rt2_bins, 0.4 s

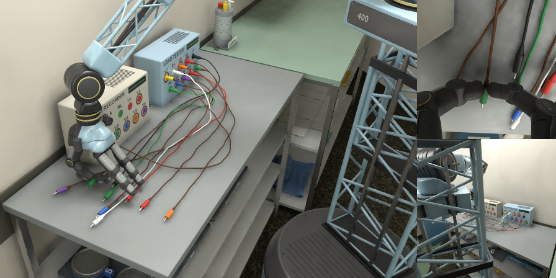R 859 -228 21, 5 13 -99, -68 73 6, 3, tips 0 -15 158, 30 115 165, 0 11 160, -30 124 157. Base. Camera 1052 678 790, -42 -70 -57, -87 49 4

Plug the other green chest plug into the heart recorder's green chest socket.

0 125 132 139 128 128 117 255 128 128 128 128 129 127 128 128 128 128 128 128 128 128 128
